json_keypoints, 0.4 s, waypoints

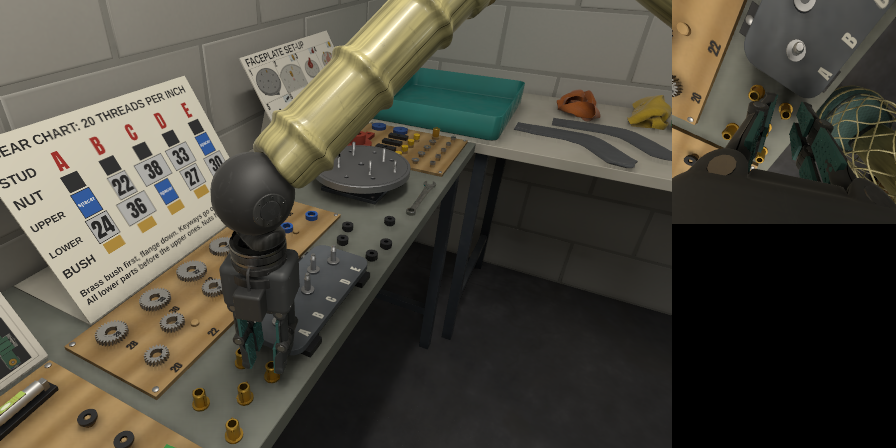R 684 112 45, 1 -1 -100, -90 -44 0, 29. Camera 356 402 509, 51 -67 -53, -79 -61 1
{"arm": {"points": [683.5, 112.7, 165.5, 706.2, 122.7, 45.5, 662.2, 100.9, 45.4]}}

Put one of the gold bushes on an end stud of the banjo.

{"arm": {"points": [679.9, 114.0, 136.6, 701.4, 123.8, 16.4, 657.7, 101.4, 16.8]}}
